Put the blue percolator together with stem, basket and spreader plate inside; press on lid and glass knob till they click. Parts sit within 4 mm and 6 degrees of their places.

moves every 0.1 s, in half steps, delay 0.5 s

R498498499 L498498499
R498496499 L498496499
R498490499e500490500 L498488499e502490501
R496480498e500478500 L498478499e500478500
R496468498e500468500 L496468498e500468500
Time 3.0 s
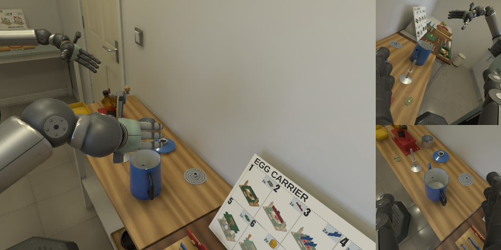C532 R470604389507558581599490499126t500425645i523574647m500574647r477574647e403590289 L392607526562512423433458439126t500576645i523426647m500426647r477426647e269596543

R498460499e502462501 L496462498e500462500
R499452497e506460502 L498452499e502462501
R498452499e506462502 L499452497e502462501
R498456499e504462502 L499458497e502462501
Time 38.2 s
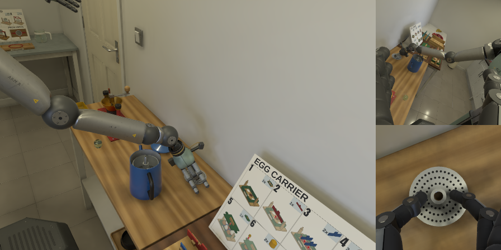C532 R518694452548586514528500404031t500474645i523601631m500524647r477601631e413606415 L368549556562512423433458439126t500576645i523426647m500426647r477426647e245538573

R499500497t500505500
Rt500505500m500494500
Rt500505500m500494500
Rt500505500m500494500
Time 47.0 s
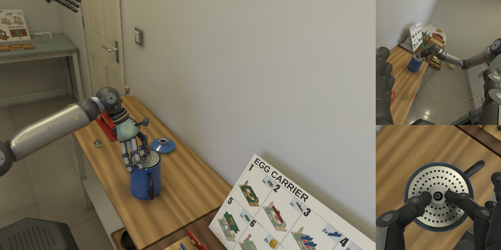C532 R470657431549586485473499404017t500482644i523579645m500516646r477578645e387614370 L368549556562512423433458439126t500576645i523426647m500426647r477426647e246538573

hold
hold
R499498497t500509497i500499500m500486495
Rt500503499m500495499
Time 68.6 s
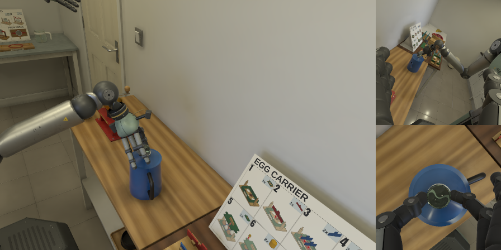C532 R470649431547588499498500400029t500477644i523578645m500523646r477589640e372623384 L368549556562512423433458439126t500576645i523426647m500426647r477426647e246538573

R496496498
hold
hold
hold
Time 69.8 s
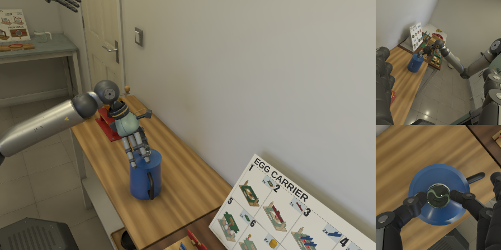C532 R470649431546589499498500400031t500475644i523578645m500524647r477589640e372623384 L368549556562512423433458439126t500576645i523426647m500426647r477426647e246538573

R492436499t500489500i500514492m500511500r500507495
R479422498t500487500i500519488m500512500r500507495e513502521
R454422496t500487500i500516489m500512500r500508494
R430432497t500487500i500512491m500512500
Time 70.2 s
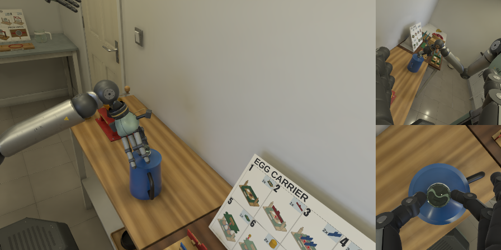C532 R470648431546589499498500400034t500473644i523578645m500525646r477589640e372623385 L368549556562512423433458439126t500576645i523426647m500426647r477426647e246538573

R420446499t500487500m500512500r500505496
R425456499t500489500m500510500r500504496
R442470498t500493500i500502498r500504497
R460478498r500503497
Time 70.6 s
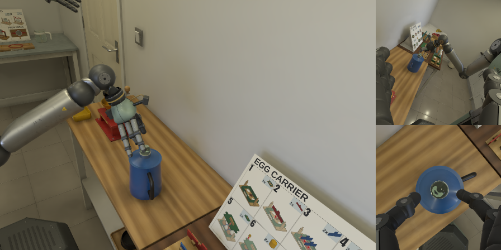C532 R465632431546589499498500400058t500462645i523595635m500537647r477596635e373623387 L368549556562512423433458439126t500576645i523426647m500426647r477426647e246538573

R479490498
hold
hold
hold
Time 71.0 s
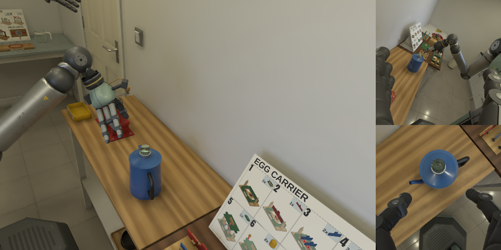C532 R450622432547588499498500400082t500450645i523602630m500549647r477600632e370623383 L368549556562512423433458439126t500576645i523426647m500426647r477426647e246538573

hold
hold
hold
hold
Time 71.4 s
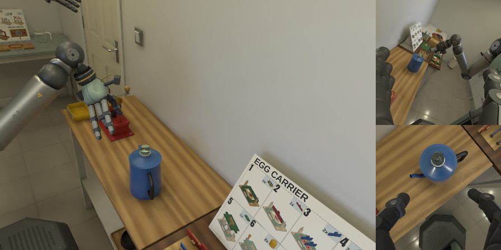C532 R447621432546589499498500400084t500448645i523602629m500550647r477603629e369623382 L368549556562512423433458439126t500576645i523426647m500426647r477426647e246538573

hold
hold
hold
hold
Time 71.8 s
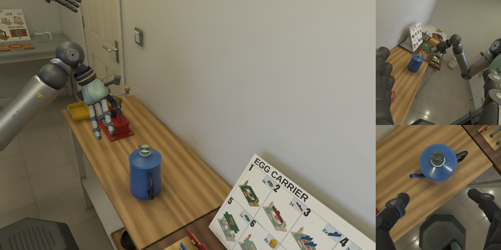C532 R447621432546589499498500400084t500448645i523602629m500550647r477603629e369623382 L368549556562512423433458439126t500576645i523426647m500426647r477426647e246538573

hold
hold
hold
hold
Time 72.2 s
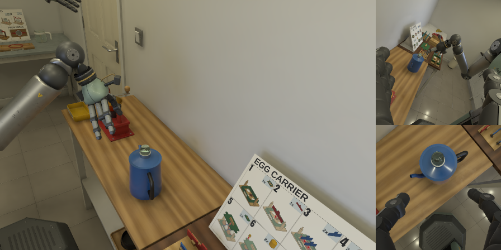C532 R447621432546589499498500400084t500448645i523602629m500550647r477603629e369623382 L368549556562512423433458439126t500576645i523426647m500426647r477426647e246538573

hold
hold
hold
hold
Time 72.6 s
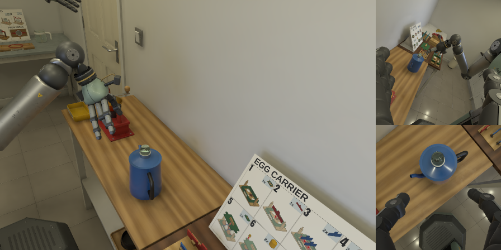C532 R447621432546589499498500400084t500448645i523602629m500550647r477603629e369623382 L368549556562512423433458439126t500576645i523426647m500426647r477426647e246538573

done
